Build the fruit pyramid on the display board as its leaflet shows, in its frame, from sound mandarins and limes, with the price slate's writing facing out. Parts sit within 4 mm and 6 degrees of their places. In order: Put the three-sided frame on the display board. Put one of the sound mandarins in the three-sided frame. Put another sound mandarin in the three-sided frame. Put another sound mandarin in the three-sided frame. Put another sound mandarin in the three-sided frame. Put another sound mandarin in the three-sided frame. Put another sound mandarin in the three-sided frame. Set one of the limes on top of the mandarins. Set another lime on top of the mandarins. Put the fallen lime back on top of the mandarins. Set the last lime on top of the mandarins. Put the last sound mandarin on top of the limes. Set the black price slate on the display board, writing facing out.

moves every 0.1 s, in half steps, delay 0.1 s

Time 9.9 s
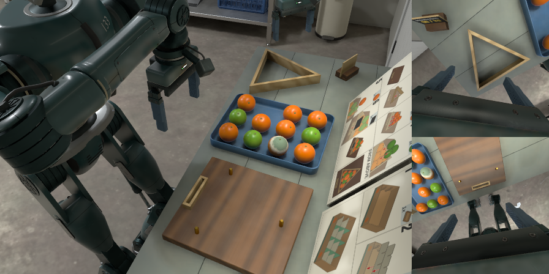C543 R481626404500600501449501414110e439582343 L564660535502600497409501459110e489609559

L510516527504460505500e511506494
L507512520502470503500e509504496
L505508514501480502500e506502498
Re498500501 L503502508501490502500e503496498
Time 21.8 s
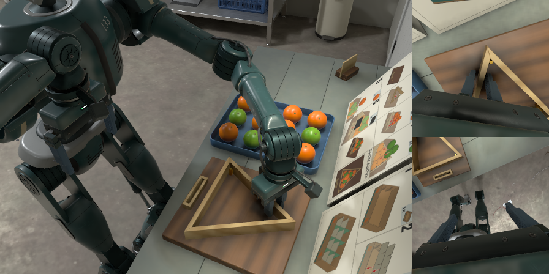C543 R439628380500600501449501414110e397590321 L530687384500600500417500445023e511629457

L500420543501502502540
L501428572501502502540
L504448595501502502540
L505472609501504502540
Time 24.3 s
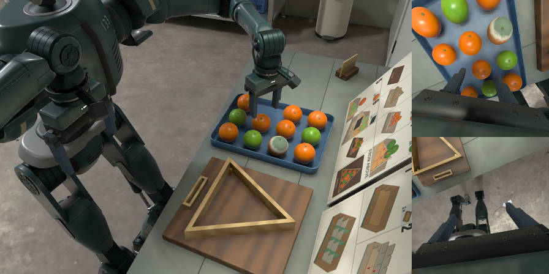C543 R439628380500600501449501414110e397589321 L533676460500600500413500450065e512625532

L492556503
L497548502
L498534501
L498518501
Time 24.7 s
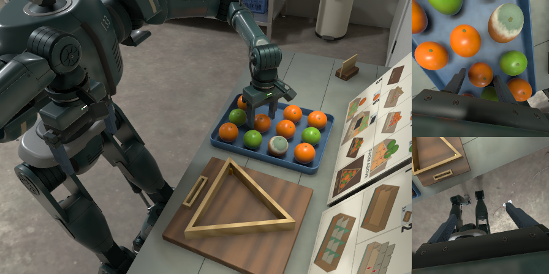C543 R439628380500600501449501414110e397589321 L531687461499600500413499450063e510628533

L500506500499502498500
hold
L500498500500500500487
hold
hold
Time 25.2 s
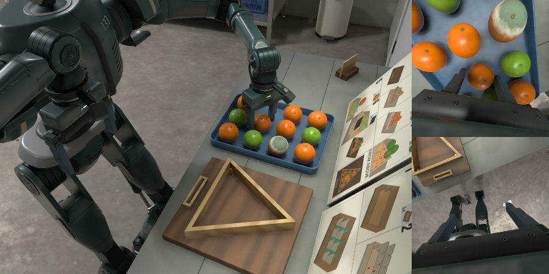C543 R439628380500600501449501414110e397589321 L531688461500600500413500451063e510628533

hold
hold
hold
hold
hold
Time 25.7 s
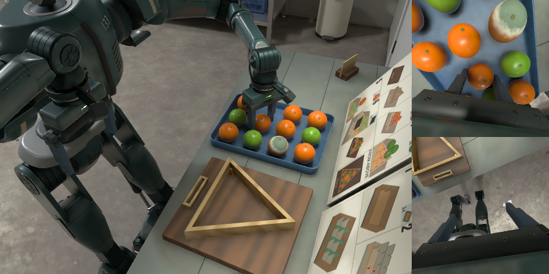C543 R439628380500600501449501414110e397589321 L531688461500600500413500451054e510628533

hold
hold
L500482500
L499460498
L497432492500496500500
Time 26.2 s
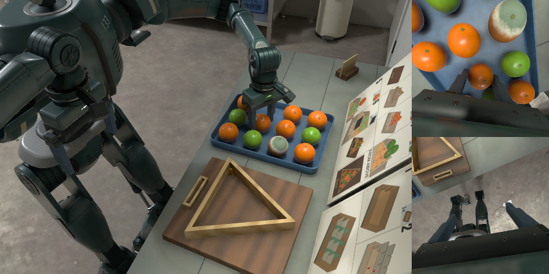C543 R439628380500600501449501414110e397589321 L531687461500600500413500451053e510628533

L492414483500490500500
L484412462500484500500
L473424440500480500500
L466446421500480500500
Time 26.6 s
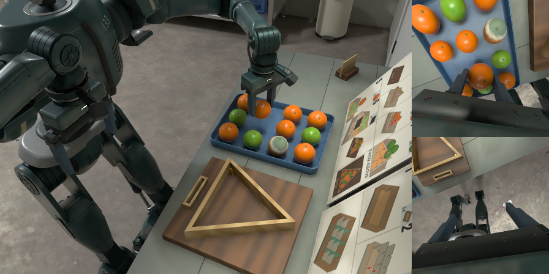C543 R439628380500600501449501414110e397589321 L529671457500600499417500445053e513624530

L462468409500480500500e535488414
L460486403501478502500e532484406
L460494403500478500500e525486406
L457498402500480500500e518482401
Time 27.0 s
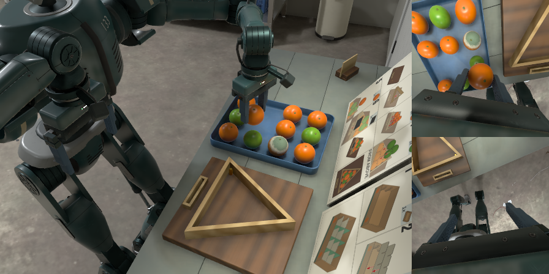C543 R439628380500600501449501414110e397589321 L521663439500600500426500433053e520623513

L457500402500480500500e511486402
L457500400500480500500e503492398
L458500401499478498500
L460500403499478498500
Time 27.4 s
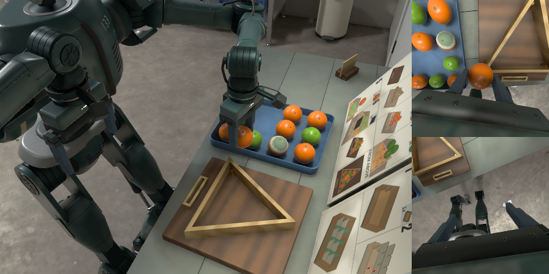C543 R439627380500600501449501414110e397589321 L512663418500600500437500422053e523620492

L458506404500480500500
L460512410500482500500
L466518421499482498500
L479524448499488498500
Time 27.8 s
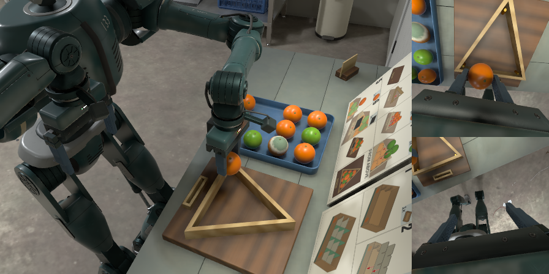C543 R439628380500600501449501414110e397589321 L503664398500600501449500414053e519620471

L490526477497494500500
L498518494
hold
L500500500500500500500
